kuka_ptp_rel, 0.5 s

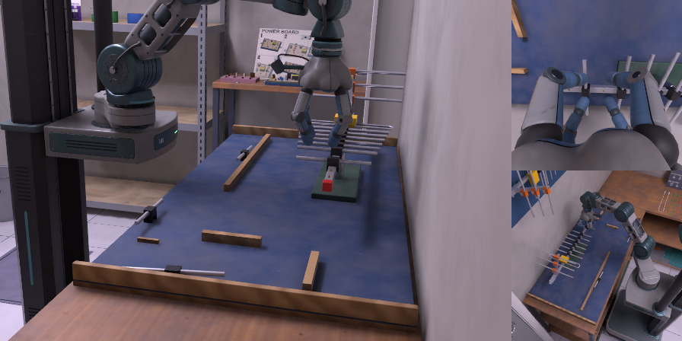R joints 57 -44 35 68 0 76 -59, 607 -245 175, 0 0 -100, 69 72 0, 48, tips 0 -34 157, 34 0 157, 0 34 158, -34 0 158. Torso joints 583. Base. Camera 696 -1388 445, -18 94 -29, 98 20 3

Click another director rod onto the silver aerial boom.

PTP_REL {A1 10.56, A2 2.39, A3 3.10, A4 -0.67, A5 0.68, A6 -2.19, A7 -16.17}
GRIP(48.5)
SET_torso({t1 1.0})
